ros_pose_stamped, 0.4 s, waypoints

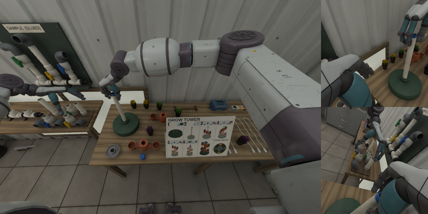R 624 266 332, 1 -1 -100, 36 93 0, 40, tips 22 27 153, 29 88 155, 6 88 154. L 613 539 282, -21 -38 -90, -87 50 0, 119, tips 22 14 152, 30 -130 154, 6 -130 154. Base. Camera 132 -3 786, 66 -2 -75, -4 -100 0
right_pose: {position: {x: 0.6242, y: 0.2663, z: 0.3321}, orientation: {x: 0.182, y: 0.983, z: -0.003, w: 0.006}}
right_gripper: {position: 0.0404}
right_thumb: {thumb_x: 0.0216, thumb_y: 0.0274, thumb_z: 0.1533}
right_index: {index_x: 0.0294, index_y: 0.0880, index_z: 0.1548}
right_middle: {middle_x: 0.0057, middle_y: 0.0884, middle_z: 0.1543}
left_pose: {position: {x: 0.6129, y: 0.5395, z: 0.2820}, orientation: {x: 0.487, y: -0.845, z: 0.112, w: 0.191}}
left_gripper: {position: 0.1190}
left_thumb: {thumb_x: 0.0215, thumb_y: 0.0137, thumb_z: 0.1519}
left_index: {index_x: 0.0299, index_y: -0.1297, index_z: 0.1536}
left_middle: {middle_x: 0.0058, middle_y: -0.1302, middle_z: 0.1545}
base: {forward: 0.0000, left: 0.0000, turn_left: 0.000}

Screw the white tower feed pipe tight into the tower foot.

right_pose: {position: {x: 0.6260, y: 0.2643, z: 0.3314}, orientation: {x: -0.077, y: 0.997, z: 0.000, w: -0.002}}
right_gripper: {position: 0.0406}
right_thumb: {thumb_x: 0.0218, thumb_y: 0.0269, thumb_z: 0.1533}
right_index: {index_x: 0.0294, index_y: 0.0879, index_z: 0.1548}
left_pose: {position: {x: 0.6134, y: 0.5395, z: 0.2820}, orientation: {x: 0.487, y: -0.845, z: 0.112, w: 0.191}}
base: {forward: 0.0000, left: -0.0001, turn_left: 0.000}
